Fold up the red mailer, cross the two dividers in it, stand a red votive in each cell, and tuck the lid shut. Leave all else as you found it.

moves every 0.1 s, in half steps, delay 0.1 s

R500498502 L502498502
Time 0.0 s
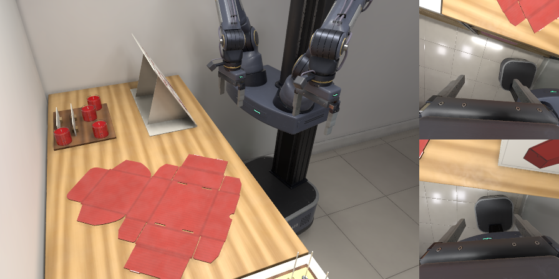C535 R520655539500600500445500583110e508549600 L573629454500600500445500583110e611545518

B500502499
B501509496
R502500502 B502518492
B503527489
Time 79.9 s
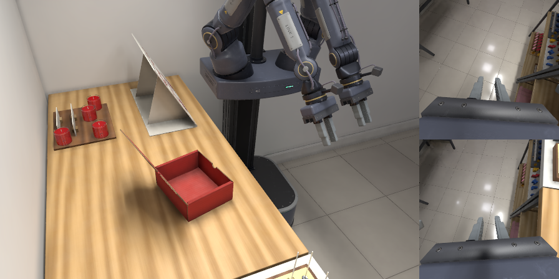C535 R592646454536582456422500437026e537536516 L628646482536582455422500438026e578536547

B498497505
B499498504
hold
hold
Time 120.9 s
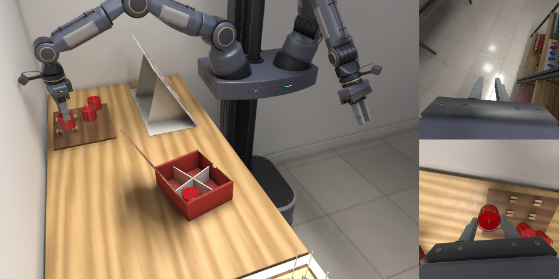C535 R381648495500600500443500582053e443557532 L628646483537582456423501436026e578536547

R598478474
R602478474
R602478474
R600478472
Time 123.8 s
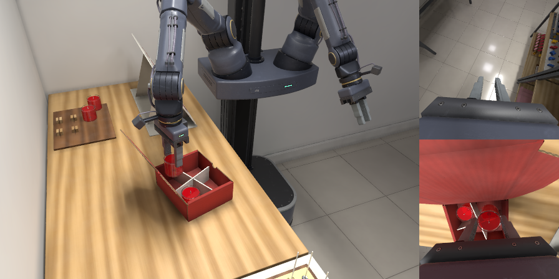C535 R474653438500600500442500581053e476550504 L628646483537582456423500437026e578535547

R496566500
R500566502
R500552504
R500534502500500500510
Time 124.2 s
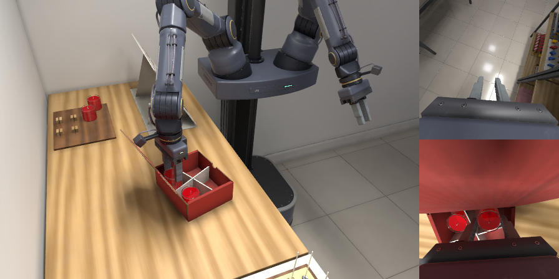C535 R473667438500600500442500581053e475558499 L628646483537582456423500437026e578535547

R502516502500500500506
hold
hold
hold
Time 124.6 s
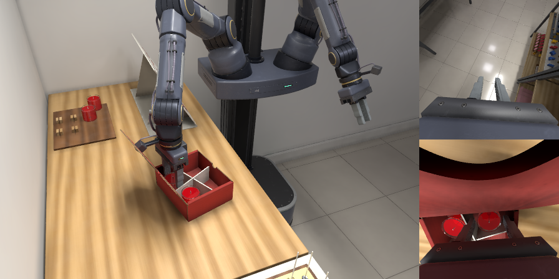C535 R473670438500600500442500581059e475560498 L628646483537582456423500437026e578535547

hold
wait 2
R500468502
R498436504
R489418517
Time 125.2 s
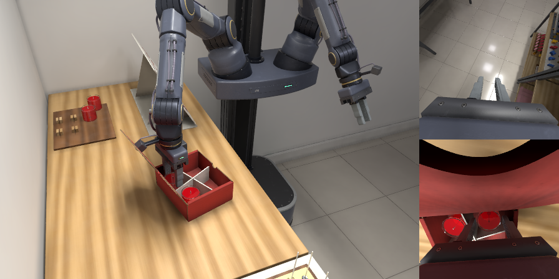C535 R473665438500600500442500581059e476556500 L628646483537582456423501437026e578535547

R476414533
R457428550
R442446565500500500503e472456558
R438456572e472460560
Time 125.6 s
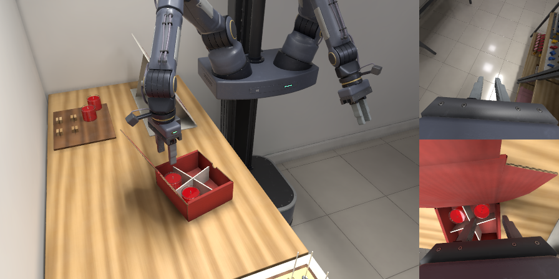C535 R466649446500600500442500581059e472544512 L628646483537582456423500437026e578535547

R433460574500500500504e478462561
R433466574e483468557
R433472578
R431476580
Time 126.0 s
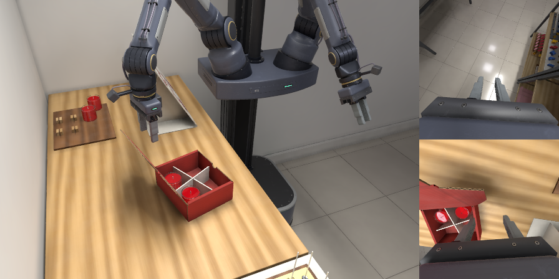C535 R451641462500600499442501581063e468536526 L628646483537582456423500437026e578536548

R433480576
R429484578
R431488578502500500503
R431490578
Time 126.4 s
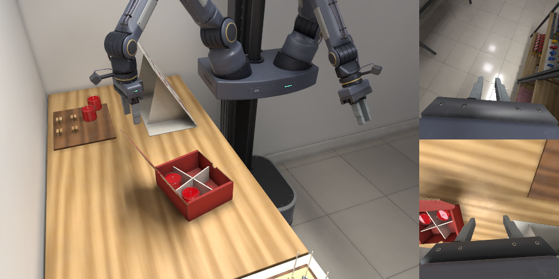C535 R435637479500600500442500581063e466532535 L628646483537582456423500437026e578536547

R433492578
R431494578
R429496580
R429498580
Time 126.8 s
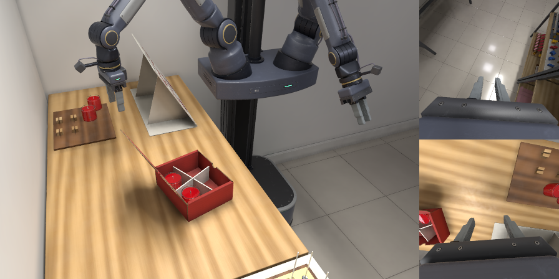C535 R419636495500600500442500581066e464531541 L628646483537582456423500437026e578536547

R431500578
R431502578
R431506578500502502504
R431510578e465520518
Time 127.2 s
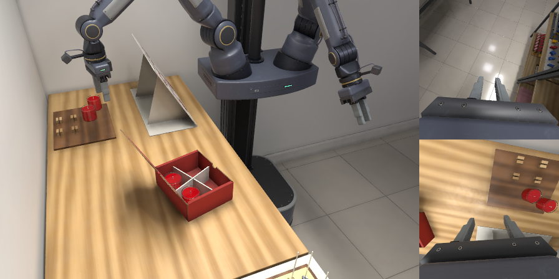C535 R404637512500600500442500581066e459533543 L628646483537582456423500437026e578536547

R431516578500500500505
R433526576
R433536574
R442544567
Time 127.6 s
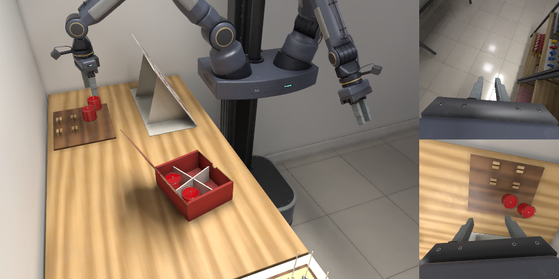C535 R388642529501600500442500582071e449540547 L628646483537582456423500437026e578536547

R448552561
R466550540
R485542521
R496524508500500502500
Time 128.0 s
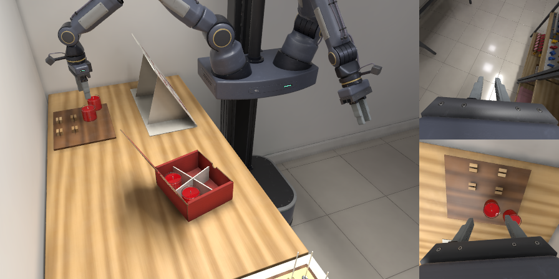C535 R378653539501600500442500582071e441549549 L628646483537582456423500437026e578536547

hold
R502498502
hold
R502502502
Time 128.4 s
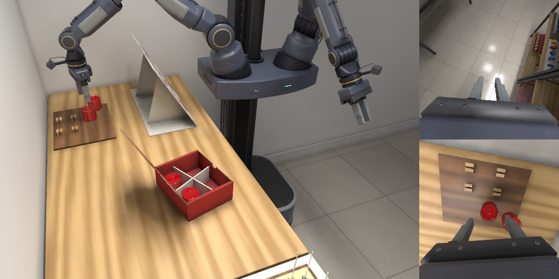C535 R378655540500600500442500582071e441550549 L628646483537582456423500437026e578536547

R504528504
R506554506500500500497
R504558504
R502546502
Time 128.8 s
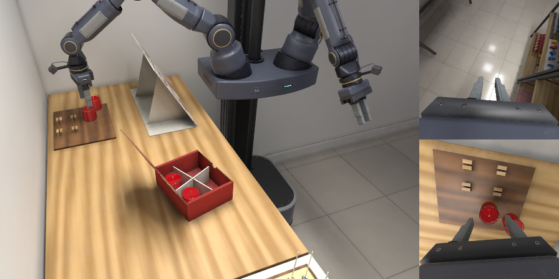C535 R379663540500600500442500582069e438555548 L628646483537582456423500437026e578536547

R502524502
R502506502
hold
R500498502500500500472
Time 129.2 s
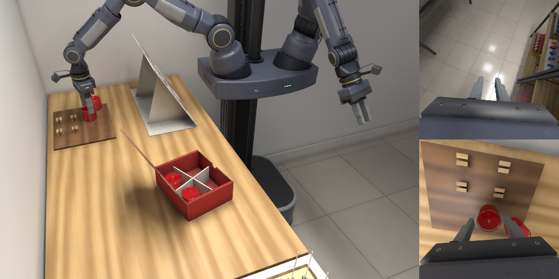C535 R379668540500600500442500582068e437557548 L628646483537582456423500437026e578536547

hold
hold
hold
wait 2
R502468502
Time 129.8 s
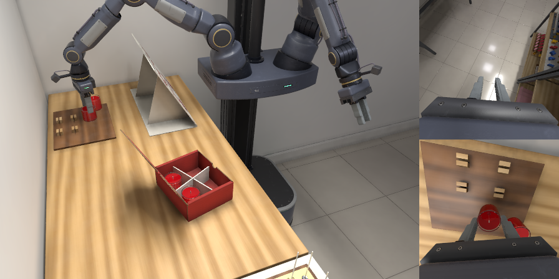C535 R378668540500600500442500582053e436557548 L628646483537582456423500437026e578536547

R504436500
R512414493
R527410482
R546424463
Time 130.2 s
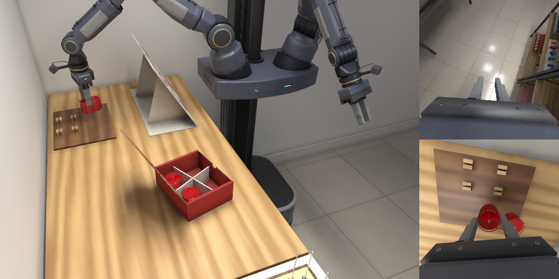C535 R380654539500600500442500582053e444546548 L628646483537582456423500437026e578536547

R565442446
R574456440
R576458436
R576464436
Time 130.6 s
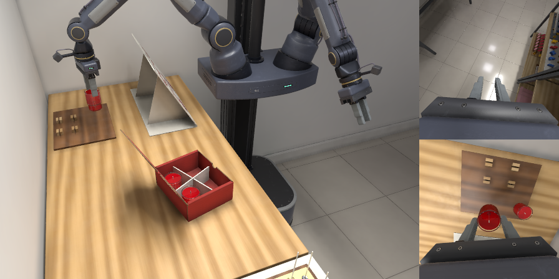C535 R394642527500600501442499582053e456535545 L628646483537582456423500437026e578536547

R578470437
R580474435
R580476435
R578482437
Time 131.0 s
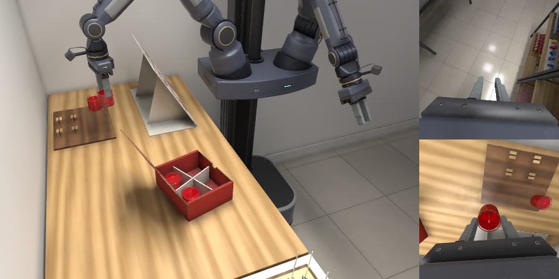C535 R411636512500600501442499582053e465528545 L628646483537582456423500437026e578536547

R580484435
R578486437
R580488435e510496499
R582490433
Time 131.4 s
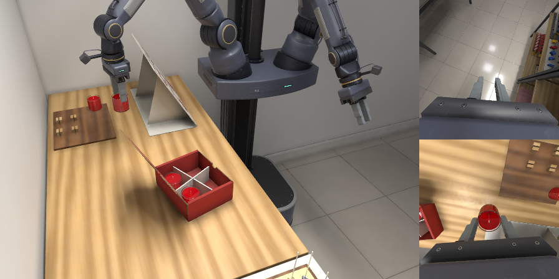C535 R429633497500600501442499582053e469526544 L628646483537582456423500437026e578536547

R578494435
R582494431498500500500
R580494435
R580494435
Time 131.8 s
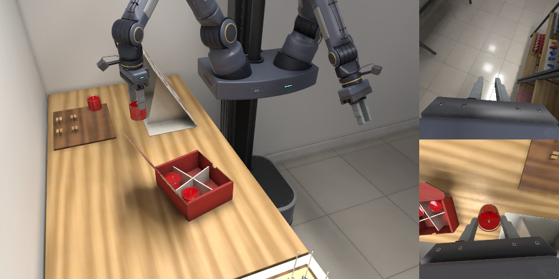C535 R446632482500600500442500582053e471527540 L628646483537582456423500437026e578536547

R580496433
R580498435
R580500435
R582504433
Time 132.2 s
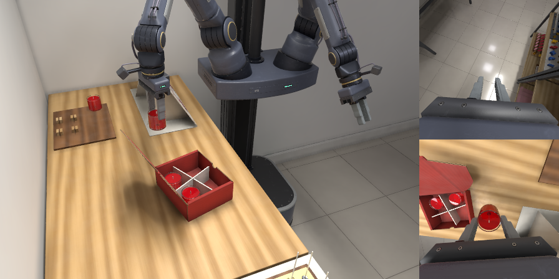C535 R464632468500600500442500582053e472530531 L628646483537582456423500437026e578536548

R582506433
R578512437
R578518437
R578526437
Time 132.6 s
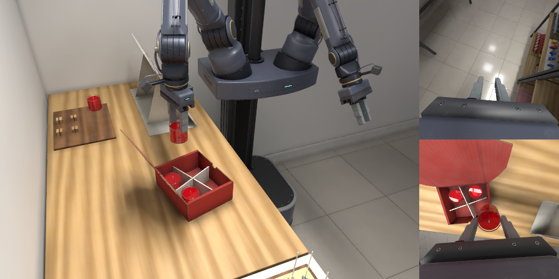C535 R481635452500600500442499582053e477536518 L628646483537582456423500437026e578536548

R576532440e524544435
R569540444
R561546450
R542546466
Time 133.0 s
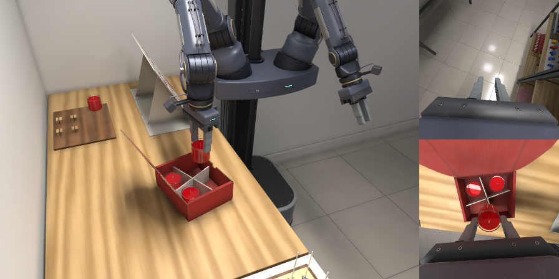C535 R497643439500600501442499582053e483546504 L628646483537582456423500437026e578535548

R521538485
R508522496
hold
hold
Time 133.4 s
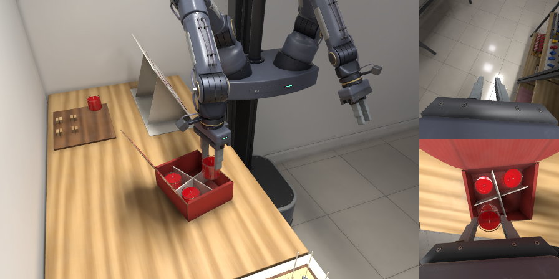C535 R502651435500600500442500582053e485550500 L628646483537582456423500437026e578535548

hold
hold
R500524502
R500550502500502500500
R500568502
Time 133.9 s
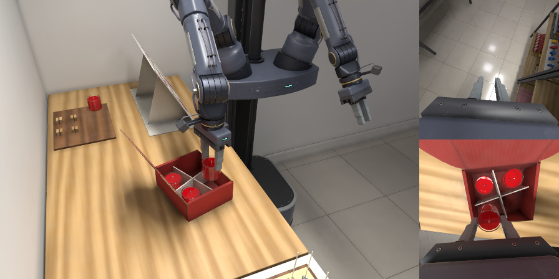C535 R502655435500600500442500582053e485553498 L628646483537582456423500437026e578536548

R502566502
R502552502
R500534502498500500510
R500516502498500500506
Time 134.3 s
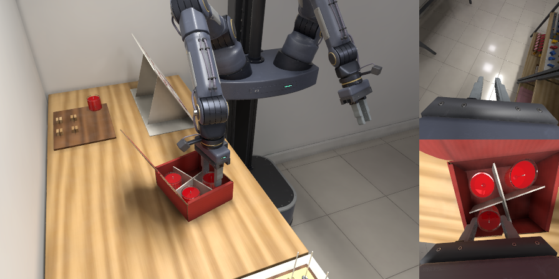C535 R502668435500600500443500582053e486560494 L628646483537582456423500437026e578535548

hold
hold
hold
hold
